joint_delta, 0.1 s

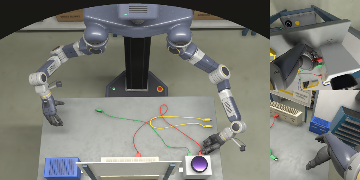R joints 93 52 -56 101 79 -90 -1, 399 -401 150, 0 37 -93, 100 0 0, 96, tips 15 -12 123, 21 106 124, 4 106 125, -13 107 122, -28 104 102. L joints 62 61 -68 49 102 -80 100, 581 356 54, 51 -85 -9, 12 -3 99, 5, tips 13 -37 124, 24 -58 126, 3 -57 125, -10 -43 56, -22 -42 51. Torso joints 580. Base. Camera 1005 -4 1866, -40 0 -92, -1 100 0

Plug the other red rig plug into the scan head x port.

R499500499499499501500500 L506491502513498515503495t506466483i496519492m502519490r500501500l501501500 B500500499
